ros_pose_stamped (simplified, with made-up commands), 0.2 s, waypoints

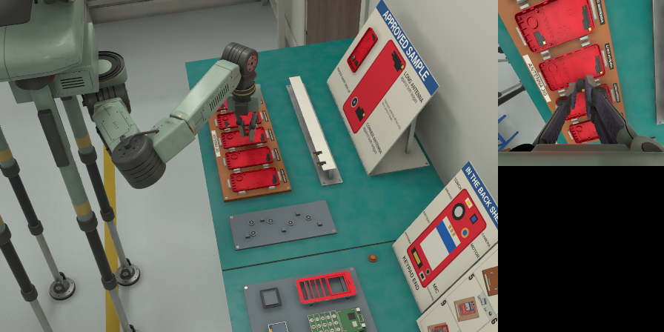R 584 -99 65, 3 6 -100, 95 -31 1, 13. Base. Camera 423 -1399 1203, 9 71 -70, 98 -17 -5
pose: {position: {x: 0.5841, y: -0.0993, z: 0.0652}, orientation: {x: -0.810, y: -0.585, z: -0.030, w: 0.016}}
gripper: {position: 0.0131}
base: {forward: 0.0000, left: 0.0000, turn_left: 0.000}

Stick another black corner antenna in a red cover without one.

pose: {position: {x: 0.5637, y: -0.0904, z: 0.0598}, orientation: {x: -0.759, y: -0.651, z: -0.008, w: 0.003}}
gripper: {position: 0.0080}
